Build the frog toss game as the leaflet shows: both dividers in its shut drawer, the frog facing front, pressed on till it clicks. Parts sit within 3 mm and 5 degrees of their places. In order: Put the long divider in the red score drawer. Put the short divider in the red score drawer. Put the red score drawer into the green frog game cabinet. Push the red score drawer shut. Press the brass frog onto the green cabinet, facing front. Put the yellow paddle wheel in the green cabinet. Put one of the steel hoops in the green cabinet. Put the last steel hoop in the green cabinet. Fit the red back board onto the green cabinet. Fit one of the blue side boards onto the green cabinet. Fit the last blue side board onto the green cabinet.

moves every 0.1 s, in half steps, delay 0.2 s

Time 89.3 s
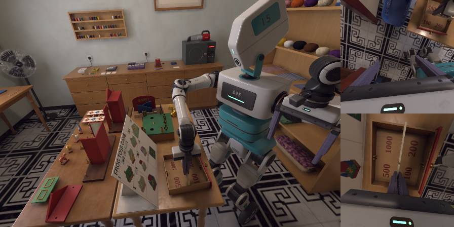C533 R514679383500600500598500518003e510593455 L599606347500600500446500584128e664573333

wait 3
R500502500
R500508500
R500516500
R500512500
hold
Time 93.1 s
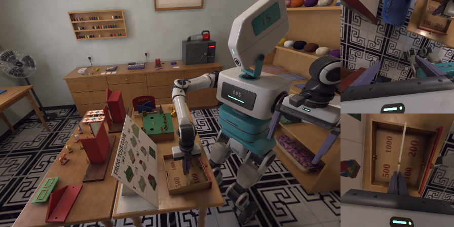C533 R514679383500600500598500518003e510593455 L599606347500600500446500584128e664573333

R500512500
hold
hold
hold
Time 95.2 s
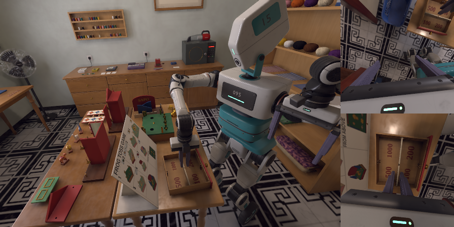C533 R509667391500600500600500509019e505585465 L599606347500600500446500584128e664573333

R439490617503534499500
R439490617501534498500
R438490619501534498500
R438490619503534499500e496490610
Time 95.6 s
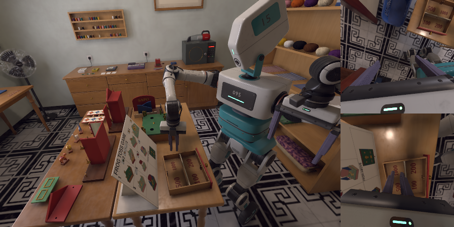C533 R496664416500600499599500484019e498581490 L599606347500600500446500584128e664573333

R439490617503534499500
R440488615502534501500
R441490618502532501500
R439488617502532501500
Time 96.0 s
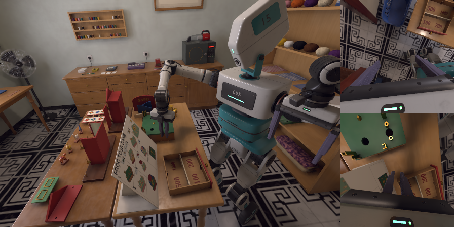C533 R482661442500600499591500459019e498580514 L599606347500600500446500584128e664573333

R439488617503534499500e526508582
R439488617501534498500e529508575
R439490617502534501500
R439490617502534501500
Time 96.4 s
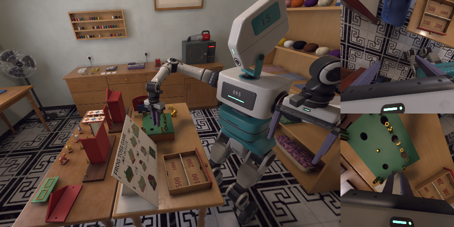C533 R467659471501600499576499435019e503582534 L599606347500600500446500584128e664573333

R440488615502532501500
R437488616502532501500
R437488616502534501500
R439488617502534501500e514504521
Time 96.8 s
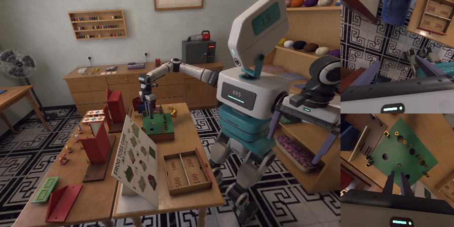C533 R455656493500600499560499420019e509587546 L599606347500600500446500584128e664573333

R439490617502534501500e505496507
R438490614502532501500e497498496
R441500609502532501500
R447516601502528501500 L500500500
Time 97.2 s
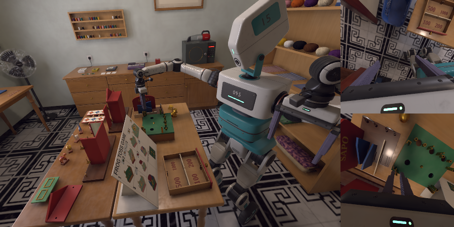C533 R442654518501600499538499407019e511587548 L599606347500600500446500584128e664573333

R459538573502520501500
R473556545504514502500
R482568522
R491572509501502503500
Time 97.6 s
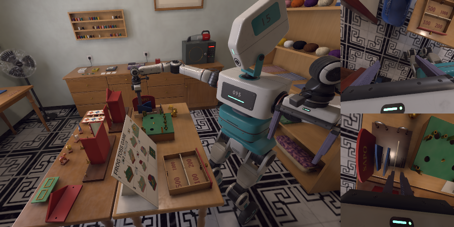C533 R433661535501600500521499402019e507590544 L599606347500600500446500584128e664573333

R496566503
R500554500
R500532500
R498510499500500500500
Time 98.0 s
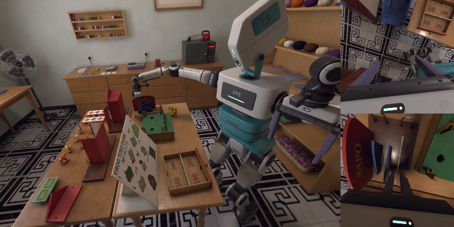C533 R432677537500600500520500402019e506595543 L599606347500600500446500584128e664573333

hold
R501500498
hold
hold
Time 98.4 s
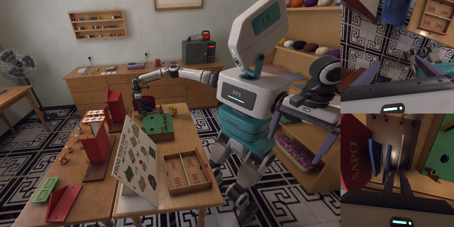C533 R432677536500600500520500402019e506596542 L599606347500600500446500584128e664573333

hold
R500520500
R503540499
R501548498
R500542500500500500480
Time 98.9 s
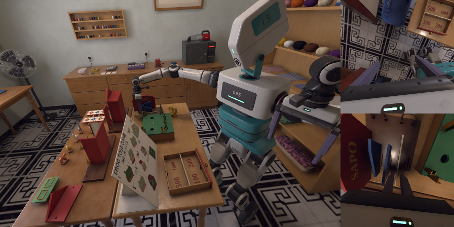C533 R432680536500600500520500402019e506597542 L599606347500600500446500584128e664573333

R500524500
R500508500
hold
R500500500
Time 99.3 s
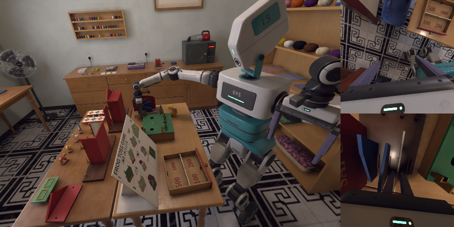C533 R432687536500600500520500402009e505600541 L599606347500600500446500584128e664573333

hold
hold
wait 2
R500474500
R500444500
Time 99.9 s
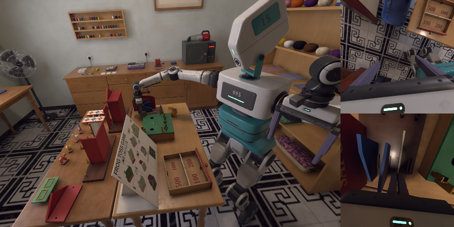C533 R432687536500600500520500402003e505600541 L599606347500600500446500584128e664573333

R500418500
R501404498e509464509
R500398500e507462504
R502402501e504462497
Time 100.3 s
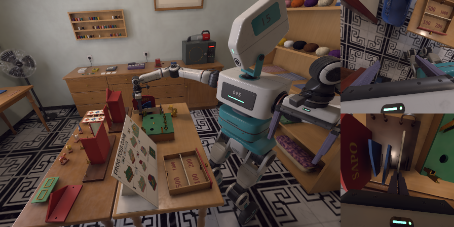C533 R432671536500600500520500402003e507594543 L599606347500600500446500584128e664573333

R500420500e501472494
R500442500e499482493
R500470500
R500490500
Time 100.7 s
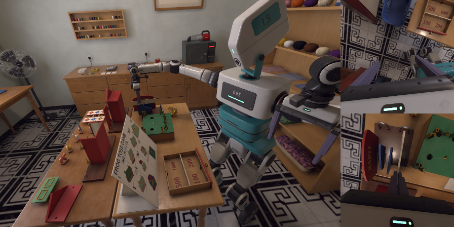C533 R432653536500600500520500402003e507588543 L599606347500600500446500584128e664573333

hold
hold
R507486486500492500500
R517472471500482500500
R532478449500468500500
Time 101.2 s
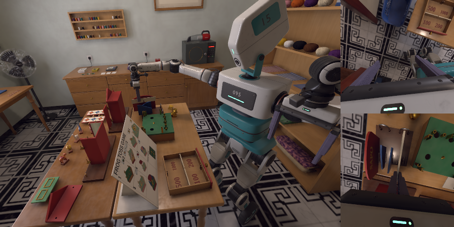C533 R433652536500600500521500402003e508587543 L599606347500600500446500584128e664573333

R544494430500456500500
R557504410500442500500
R564508396499434497500
R567508388499430497500e506498505
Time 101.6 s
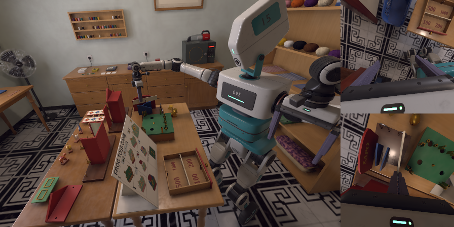C533 R442648521499600501552501415003e512587549 L599606347500600500446500584128e664573333

R570510388499430497500e498490495
R570510388499430497500e493490487
R568510387497430496500e485488477
R568510387499428497500e480484468
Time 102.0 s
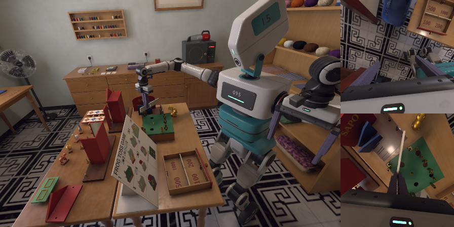C533 R455650500499600501585501447003e511586548 L599606347500600500446500584128e664573333

R568510387498428499500e476484459
R570510388498430499500e472482448
R568510387498430499500e471480438
R567510388499430497500e470478427
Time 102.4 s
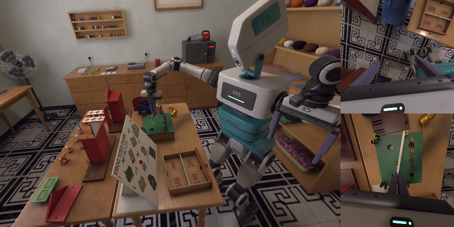C533 R470652476499600501600501498003e506582539 L599606347500600500446500584128e664573333

R569510389499430497500
R568510387498430499500
R567510388498430499500
R567510388498430499500e484490398
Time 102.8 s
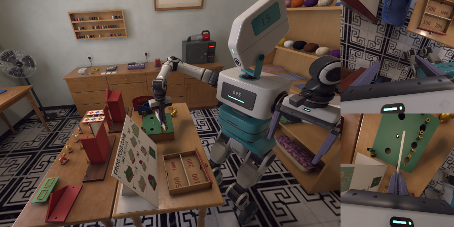C533 R486654451500600501587500550003e500578521 L599606347500600500446500584128e664573333

R567510388498430499500e490494394
R567510388498430499500e497500391
R568510391498430499500e505504393
R566508392498432499500
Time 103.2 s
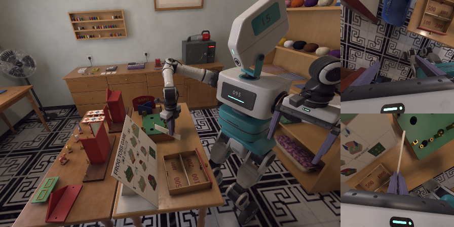C533 R501657427500600501549499587003e498577497 L599606347500600500446500584128e664573333

R562510399498436499500
R552518414497446501500
R540530433497458501500
R527548455497472501500
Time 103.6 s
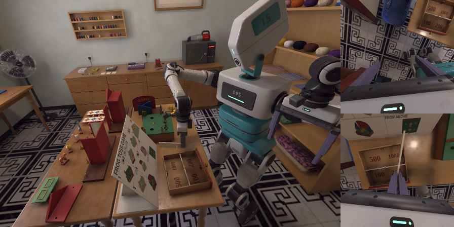C533 R516660402500600501497499600003e502580475 L599606347500600500446500584128e664573333

R516562472498484499500
R506562487500492500500
R499552497
R499530502
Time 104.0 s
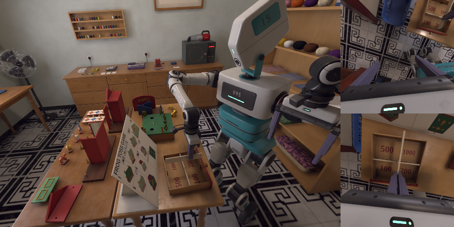C533 R521670396501600500482500598003e504588467 L599606347500600500446500584128e664573333

hold
R500500500
hold
hold
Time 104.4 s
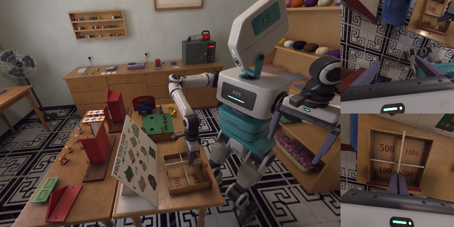C533 R521676395500600500482500598003e504590466 L599606347500600500446500584128e664573333

hold
R498500499498500504500
R497502496497500505500
R497502496499500506500
R499502497499500506500
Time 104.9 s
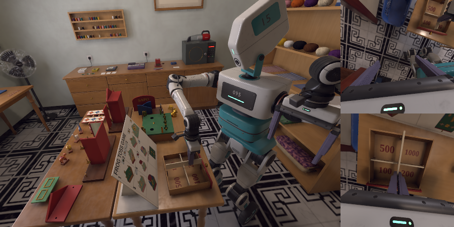C533 R520676395498600499482500598003e504589466 L599606347500600500446500584128e664573333

R501508498
R500516500
R504514502e503498495
R508504502e503496495
